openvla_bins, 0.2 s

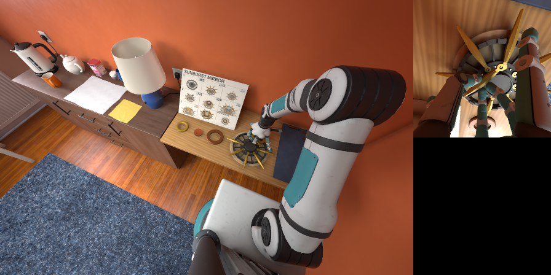R 298 9 881, 1 50 86, -91 36 -20, 16, tips 0 -15 147, 102 -33 138, 9 12 147, -10 14 147, -103 -33 138. Base. Camera 830, 0 -50 -87

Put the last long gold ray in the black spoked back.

97 107 143 128 130 131 2 128 128 128 128 128 128 128 128 128 128 128 128 128 128 128 128 128 128
